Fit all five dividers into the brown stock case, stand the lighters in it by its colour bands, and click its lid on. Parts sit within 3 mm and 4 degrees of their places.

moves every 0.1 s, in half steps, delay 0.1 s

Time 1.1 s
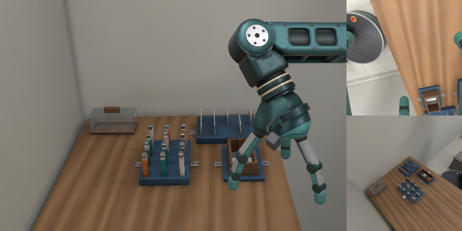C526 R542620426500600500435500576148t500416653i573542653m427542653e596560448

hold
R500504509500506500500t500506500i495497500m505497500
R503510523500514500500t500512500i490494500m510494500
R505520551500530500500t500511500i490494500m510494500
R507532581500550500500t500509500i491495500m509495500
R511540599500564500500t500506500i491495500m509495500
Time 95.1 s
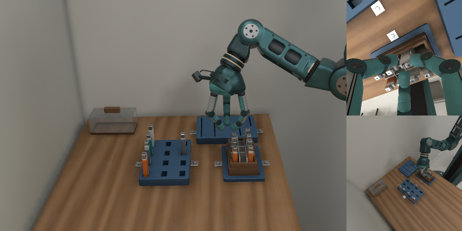C526 R527646528499600494589503546022t500480652i516510652m483510652e599612514

R412500512504500500500
R413502514506500499500
R419504513
R437508508505500502500
R458512505
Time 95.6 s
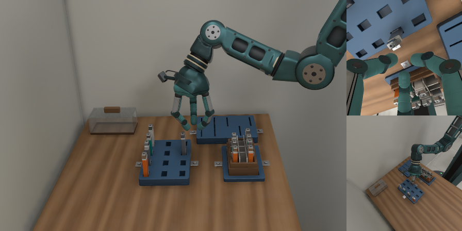C526 R504646531501600498589500546023t500480653i517510653m483510652e580605520

R479520503
R496526502
R503518501
hold
R500500500
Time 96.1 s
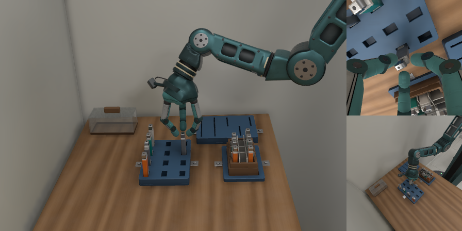C526 R499651532500600500589500546023t500480653i517510653m483510652e576603520

hold
R500502500t500503500i497499500m502499500
R500506500t500506500i496497500m504498500
R500510500i495497500
Rt500506500i495497500m504498501
Rt500506500i495497500m504498500
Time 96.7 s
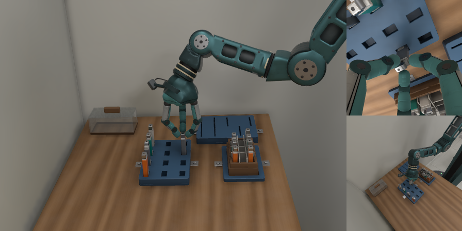C526 R498652532500600500589500546015t500485653i514508653m485509652e577603520

Rt500503498i497498498m503498498
Rt500507495i490495494m509495494
Rt500512492i484491489m516491489
R500496500t500515492i482489488m519489488
R500480500
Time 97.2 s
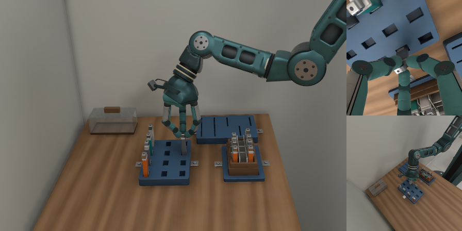C526 R499652532500600500589500546010t500487652i511506652m487507652e577603520

R502460499
R513448500t500515492
R530446503
R555446504497500499500
R576448505496500500500
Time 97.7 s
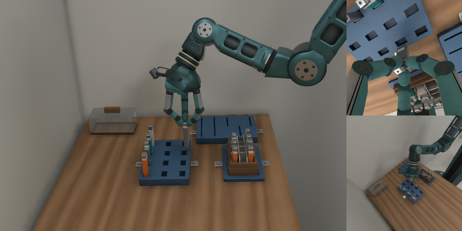C526 R501642532499600500589500546009t500488652i510506651m487507651e578604520

R588454506496500500500
R588460506496500497500
R587476504496500497500
R583490506496500497500
R564500504497500499500
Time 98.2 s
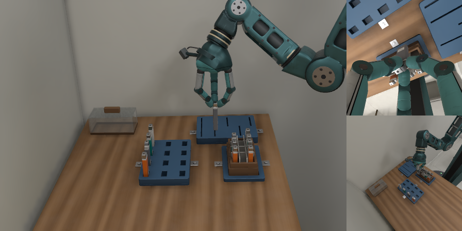C526 R523631534499600497589502546009t500488652i510506651m487507651e590609519

R542502504497500499500
R521504501i485492490m519489488
hold
hold
hold
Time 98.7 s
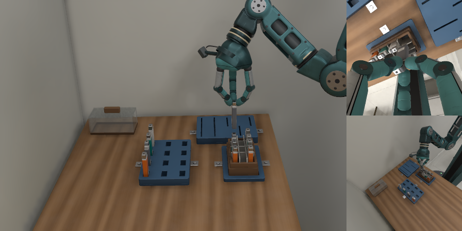C526 R533632534499600495589503546008t500488652i509505651m487507651e597611518

R499522503
R500546504
R500564504499502503500i485492491m518488488
R499570503i485492491m518488488
R500570500i485492491m518488488
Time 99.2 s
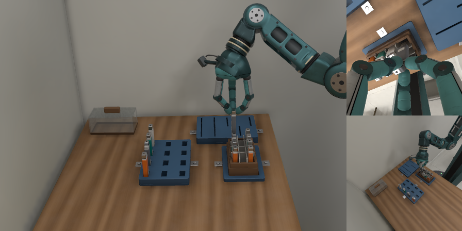C526 R533640535499600495589503545008t500488652i509505651m487507651e600612516

R500562500i485492491m518487488
R500538500i485492491m518487488
R500514500t499515492i485492491m518487488
Rt499515492i485492491m518487488
Rt499515492i485492491m518487488
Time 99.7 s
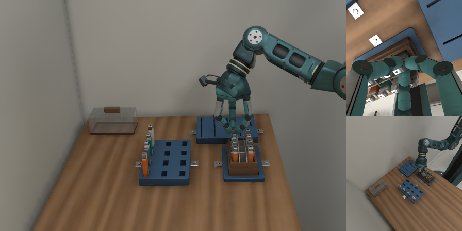C526 R533652535499600495589503545008t500488652i509505651m488507651e604612513

Rt499511494i489494493m514490491
R500502500t500504498i496498498m505496497
R500506500t500499500i501500500m499500500
Rt500499500i501501500
Rt500498500i502501500m499501500
Rt500498500i502501500m498501500
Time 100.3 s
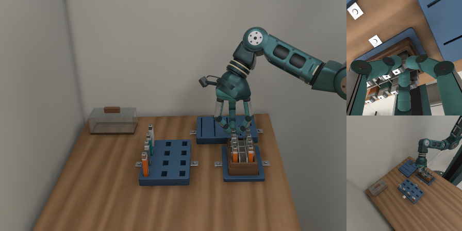C526 R533653535498600495589504545012t500486652i510506651m486508652e605612513

R500500500t500497500i503501500m498501500
R500490500m498501500
R500478500t500498500i503502500
R500470500t500498500i503502501
R497470499i503502501
R483476493m500500501
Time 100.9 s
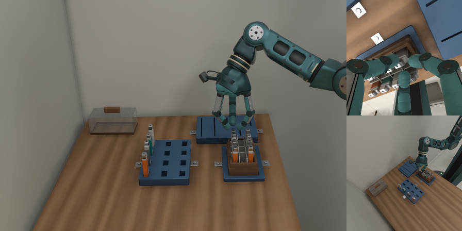C526 R533649535498600495589504545019t500482652i515508652m483510652e604612514

R466484485
R438492473502500499500
R414494462
R405496455502500499500
R402496455502500499500
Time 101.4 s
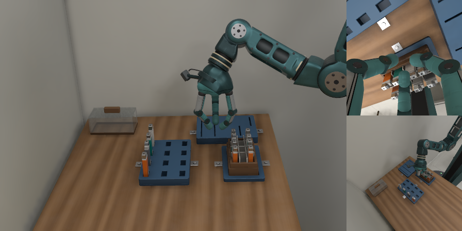C526 R518645528499600496589502545021t500481652i516509652m483510653e595610516

R402498455503500501500
R405498455503500501500
R405500455503500501500
R403502456
R405504455503498501500
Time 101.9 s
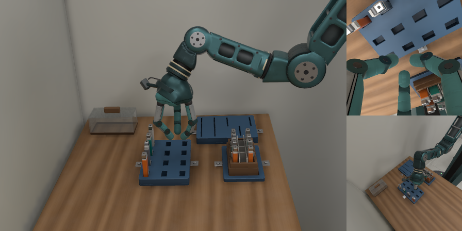C526 R493645516501600498589500545021t500481652i516509652m483510653e574603515

R407504456
R428508466
R455512480
R479522493501500502500
R493526499
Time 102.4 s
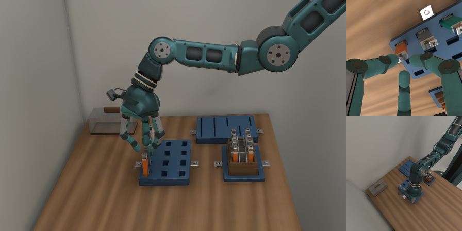C526 R474648507501600500589499546021t500481652i516509652m483510653e556590512

R500520500
hold
hold
hold
R501506502t500502501i498499501m503498500
R503510501t500504501i497498501m505497500
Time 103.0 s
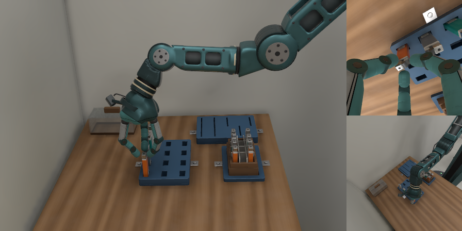C526 R474651507500600500589500546021t500481652i516509652m483510653e555589511

Rt500505500i496498500
R500502500t500506500i495497500m505497500
Rt500502499i498499499m501499499
Rt500507497i491495495m509495495
Rt500513493i484491490m516491490
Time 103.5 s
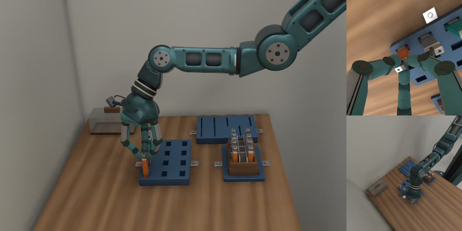C526 R474652507500600500589500546013t500485653i513508654m487507654e555589511

R500498500t500517491i480488487m521488486
R500480500
R503460501
R516454501
R537460502
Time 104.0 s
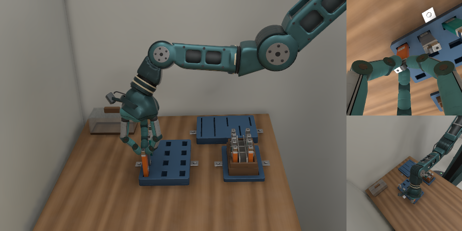C526 R474648507500600500589500546009t500487652i511506652m489507652e555590511

R566464503498500501500
R590466507
R604468507497500499500
R604470507
R604472507
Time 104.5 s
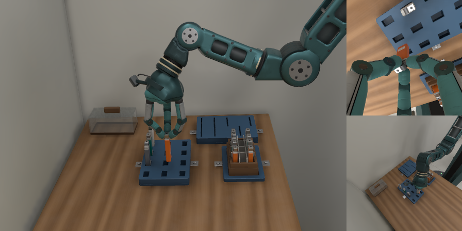C526 R492638509499600499589502546009t500487652i511506652m489507652e571601512

R603474505496500497500
R603478505
R604482507
R604490507497500499500
R601496506i483491489
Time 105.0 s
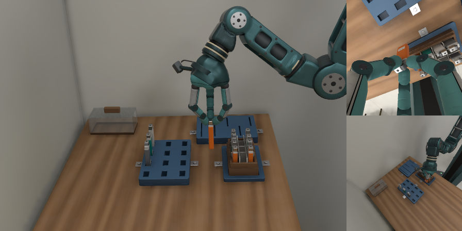C526 R519632510499600497589502546009t500487652i510506652m489507652e591610511

R578500504
R550502502
R523502502
R505502502499500498500
hold
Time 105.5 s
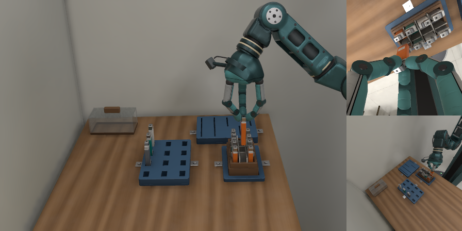C526 R537631511499600496589503546008t500487652i510506651m489507652e606613510

R498500501499500498500t500516491i484491490m519487487
Rm519487487
Ri484492490m519487487
R500504500m519487487
R500524500499500503500m519487487
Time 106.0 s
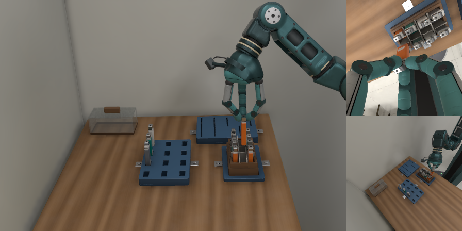C526 R537631512500600495589502546008t500487652i510506651m489507652e605613510

R502544499499502503500m519487487
R503550501t499516491i484492490m519487487
R503548501t499516491i484492490m519487487
R500548500t499516491i484492490m519486487
R500546500t499516491i485492490m519486487
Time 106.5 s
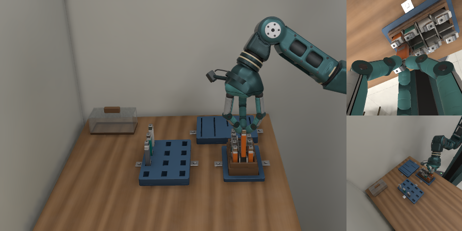C526 R537641512499600495589503545008t500487652i510506651m489507652e611613508

R500528500t499516491i485492490m519486486
R500510500t499516491i485492490m519486486
Rt499516491i485492491m519486487
Rt499516491i485492491m519486487
R500500500t499512494i488494494m514489491
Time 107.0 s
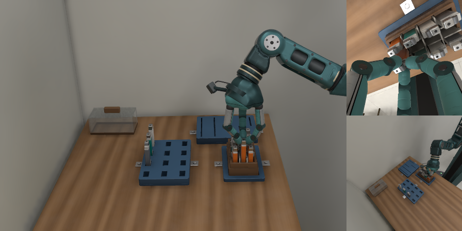C526 R537648512499600495589503545008t500487652i510506651m489507652e614613508

R500504500t500504498i496498498m505496497
R500506500t500499500i500500499m499500500
R500504500t500499500i501501500
Rt500499500i502501500m499501500
Rt500498500i502501500m499501500
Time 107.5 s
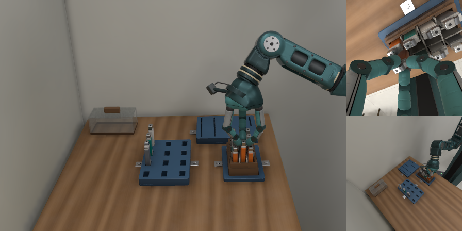C526 R537649512499600495589503545012t500485653i511506651m487508653e614613508

Rt500497499i503502499m497501499
R500494500
R498488501t500498500i503501501m498501500
R485488505i502501501
R464492513i502501501
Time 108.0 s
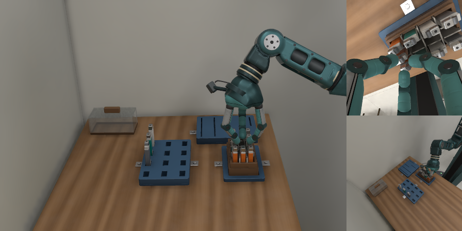C526 R537647512499600495589503545019t500482652i514508651m484509652e614613508

R435494523
R411496532502500499500
R400496536
R400496536503500501500
R399496534503500501500
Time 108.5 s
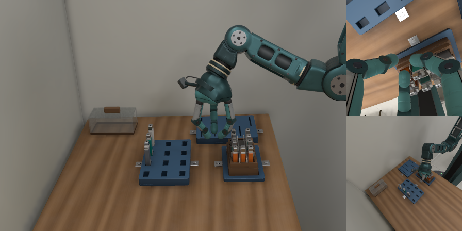C526 R516646519500600496589502545021t500481652i516509652m484509652e596611513

R400496536504498500500
R401498535
R401500535503500501500
R400502536503500501500
R403502534503500501500
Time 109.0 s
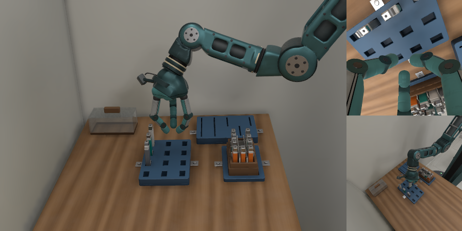C526 R490646528500600498589500545021t500481652i516509652m484509652e571600519

R426506527
R452512517
R478522509
R495526503
R502520499501500502500
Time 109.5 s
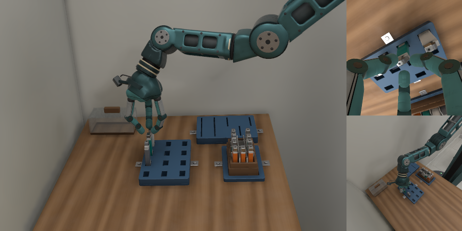C526 R475649533501600499589500546021t500481652i516509652m484509652e554586524

hold
hold
hold
R500506500t500505500i497498500m504498500
R500512500
R500510500t500505500i497498500m504498500
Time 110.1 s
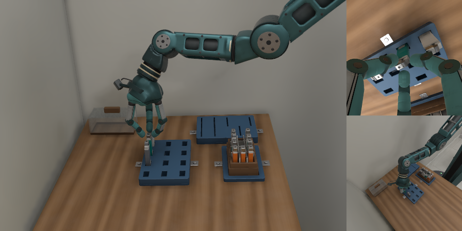C526 R475651533500600500589500546021t500481652i516509652m484509652e554587524

Rt500505500i496498500m504498500
Rt500503499i497498499m504498499
Rt500508495i490494494m511494493
Rt500514492i483490489m518489488
R500498500t500516491i481489488m520489487
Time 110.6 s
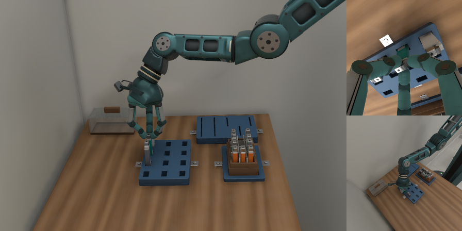C526 R475652533500600500589500546011t500486652i512507652m488507652e554586524

R498478501t500515492i483490489
R503460501
R516454497
R536460491
R565464486
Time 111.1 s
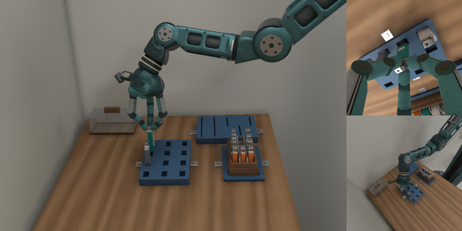C526 R477645533500600500589501546010t500487652i511507651m488507652e556588524

R589466481
R602468477497500499500
R604470476
R601472475496500497500
R601474475496500497500
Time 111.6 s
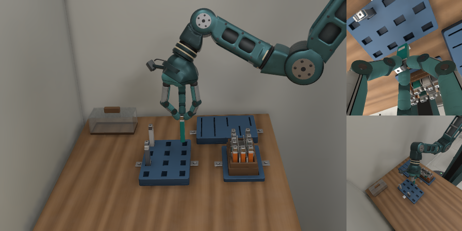C526 R501636527499600499589502545010t500487652i511507651m488507652e574602519

R599478476
R602482477497500499500
R602488477
R598494477496500497500
R575500481
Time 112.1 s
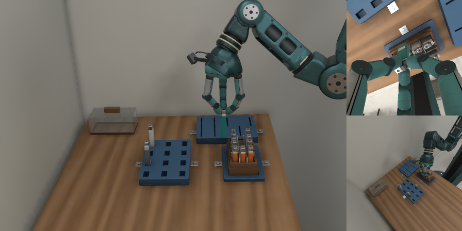C526 R528631521499600497589503545010t500487652i511507651m488507652e594611514

R547502488
R522502494
R506502499
hold
R500500500
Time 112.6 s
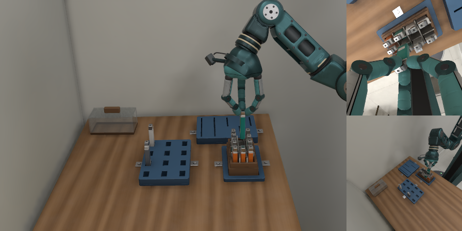C526 R537631519500600496589502545010t500487652i511507651m488507652e604612511

R500502500
R499522498502500499500
R501544497
R501552497502500499500
R500550500
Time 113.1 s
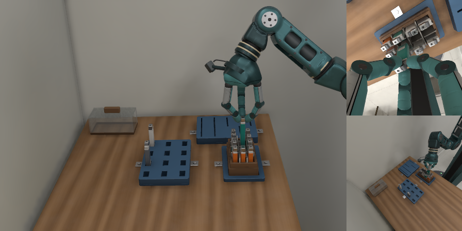C526 R538637519501600496589501545010t500487652i511507651m488507652e606613510

R500548500
R501546502
R500530500
Rm518488488
Rm518488488
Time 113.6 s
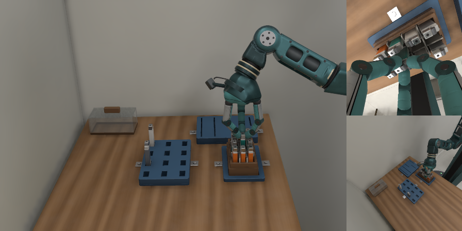C526 R537648519501600497589501545010t500487652i511507651m488507652e611613509

Rm518488488
R500500500t500511494i488493493m514491491
R500504500t500504498i496497498m505497497
R500506500t500499500i501500500m499500500
R500506500t500499500
Rt500498500i501501500m499501500
Rt500498500i502501500m499501500
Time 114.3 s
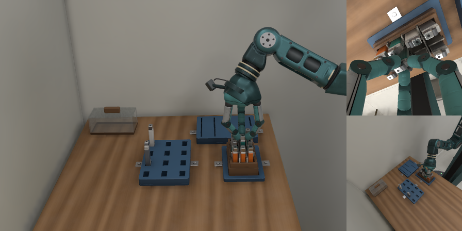C526 R537649519500600497589501545014t500485652i513507652m486508652e612613508

R500498500m498501500
R500494500
R496488502t500498500i501501500
R484488508i502501500m499501500
R466492517t500498500i502501501
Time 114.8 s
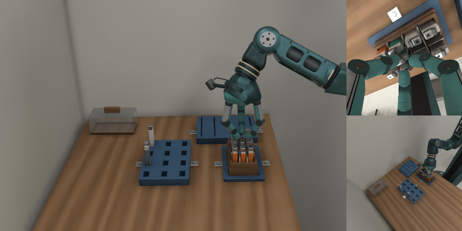C526 R537648519500600497589501545018t500483652i515508652m484509652e611613509

R436496529
R413496540503500501500
R399496545
R398496546
R399496545
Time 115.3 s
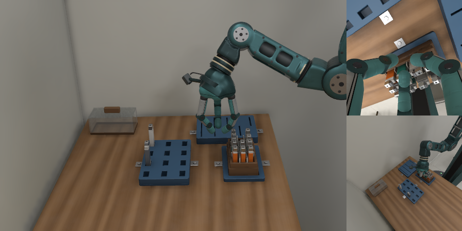C526 R520646527500600498589501545021t500481652i517510653m484509652e594610515

R402498546503500501500
R402498546
R399500545
R399502545
R404504545504500503500
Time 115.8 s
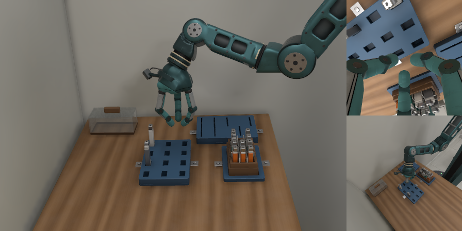C526 R493646539501600499589500545021t500481652i517510653m484509652e569598525

R426506534
R452512521
R478522511
R495526504
R500518500
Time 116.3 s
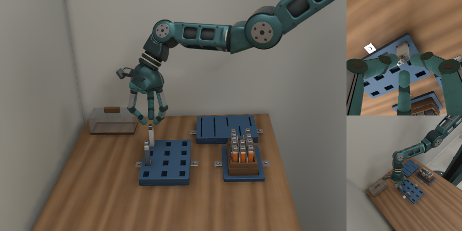C526 R476649546500600500589500545021t500481652i517510653m484509652e553582531

R500508500
hold
hold
R502504499t500502500i497498500m502499500
R502508499t500504500i495497500m504498500
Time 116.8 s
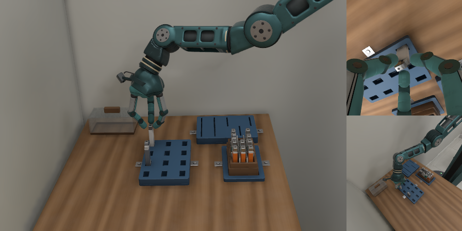C526 R476651546500600500589500545021t500481652i517510653m484509652e552582531

R500508500t500504500
Rt500504500i495497500m504498500
Rt500505500i497498500m504497500
Rt500503498i495497497m505497497
Rt500507496i489493493m511494494
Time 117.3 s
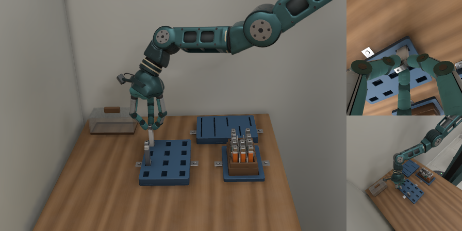C526 R476652546500600500589500545012t500485653i512507654m487507653e552581531

R500498500t500512493i483490489m517490489
R500480500t500514493i483490489m517490489
R504460498
R517454494t500513493m517490489
R535458490i483490489
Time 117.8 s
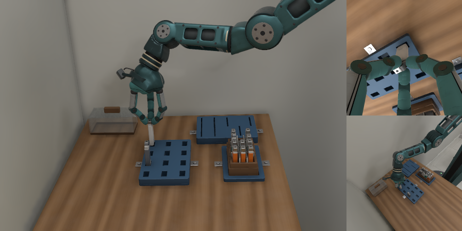C526 R476647546500600500589500545009t500486652i510506652m489507652e553583531

R562464481497498499500t500514492i482490488m518489488
R585468474
R599470469497500499500
R602470468
R601472466497500499500
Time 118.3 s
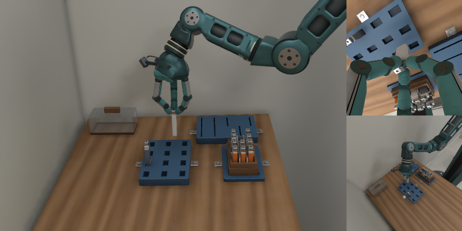C526 R496638540499600499589501546009t500487651i510506652m489507652e569598526

R600474467496500497500
R600478467496500497500
R600480469
R602488468497500499500
R598494468
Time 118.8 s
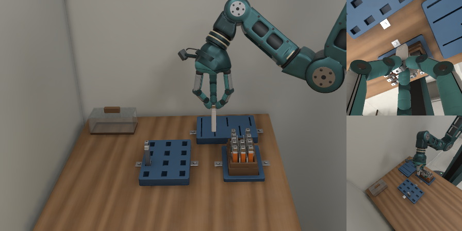C526 R523631532499600497589502546009t500487651i510506652m489507652e588608519

R576500474496500497500
R550502484
R525502492
hold
hold
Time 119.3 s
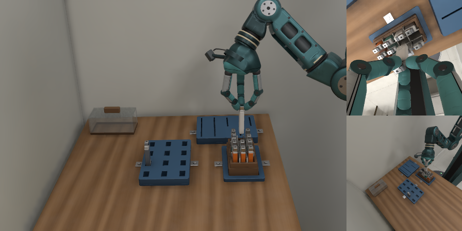C526 R538631527500600496589502545009t500487651i510506652m489507652e602612514

hold
R500524500502500499500i483490489m518488488
R502546499506500499500m518488488
R502554499m518488488
R500550500m518488488
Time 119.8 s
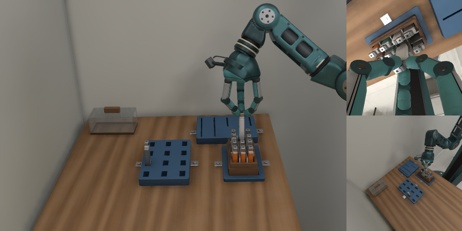C526 R538638527501600498589500546009t500487651i510506652m489507652e605612512

R498548501m518488488
R500546500m518488488
R500530500m518488488
Rm518488488
Rm518488488
